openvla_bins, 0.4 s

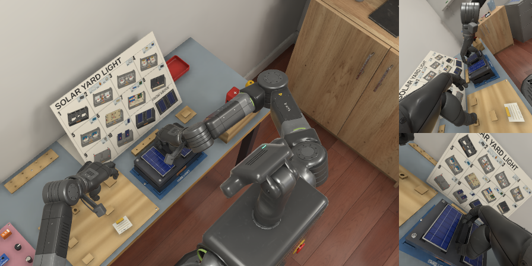R -101 56 1626, -6 50 86, -73 -61 31, 47, tips 15 14 124, 24 76 125, 6 76 125, -10 42 57, -22 41 52. L -278 155 1467, 1 40 92, -52 78 -34, 64, tips 15 -7 125, 24 -87 126, 7 -87 125, -10 -40 66, -22 -39 60. Base. Camera 2347, 6 -50 -86

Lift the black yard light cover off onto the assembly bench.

129 103 120 128 128 128 85 128 128 128 128 128 128 128 128 128 128 128 128 128 128 128 128 128 128 128 128 128 170 128 128 128 128 128 128 128 128 128 128 128 128 128 128 128 128 128 128
